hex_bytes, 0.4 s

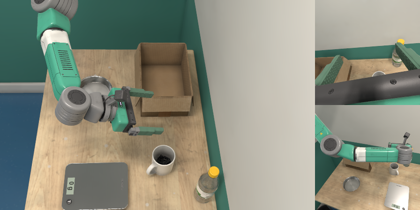R 37 790 505, 90 39 21, 23 0 -97, 110. Camera 1163, 5 83 56, 100 -6 0

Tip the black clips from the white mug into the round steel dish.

6727FF8AB800800800000
